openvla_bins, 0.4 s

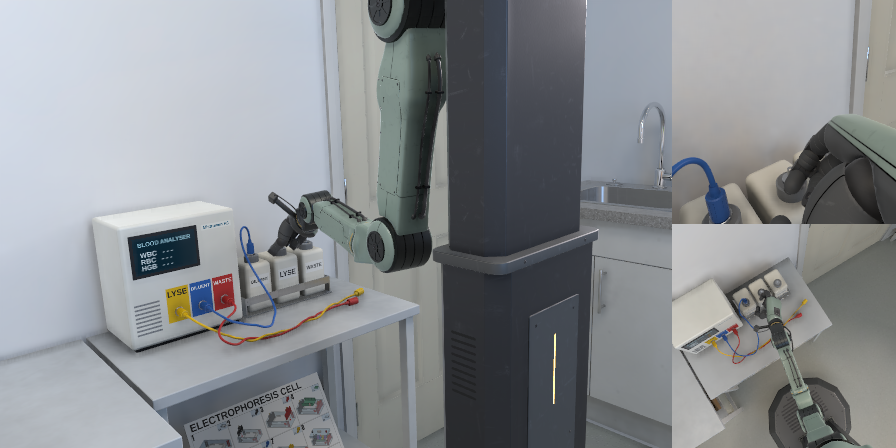R -163 66 1587, -57 70 42, 22 -36 91, 13, tips 23 34 128, 23 79 130, 8 53 89, -14 49 79. Base. Camera 550, -5 -98 -21

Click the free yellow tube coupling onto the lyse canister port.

174 139 142 144 98 60 28 128 128 128 128 128 128 128 128 128 128 128 128 128 128 128
